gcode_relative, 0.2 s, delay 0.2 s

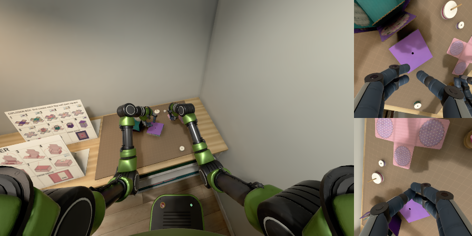R 661 40 122, 24 21 -95, -70 -64 -32, 0, tips 0 -4 145, 12 4 146, -12 5 146. L 592 173 143, 13 -16 -98, 63 -75 21, 12, tips 0 15 145, 12 -14 146, -12 -14 146. Base. Head 0 52. Camera 111 0 807, 62 0 -79, 0 -100 0

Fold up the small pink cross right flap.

T2 G91 G1 X0.0 Y0.0 Z0.0 A0.0 B0.0 C0.0 S12.1
M100 (base) 1.8 0.0 -4.7
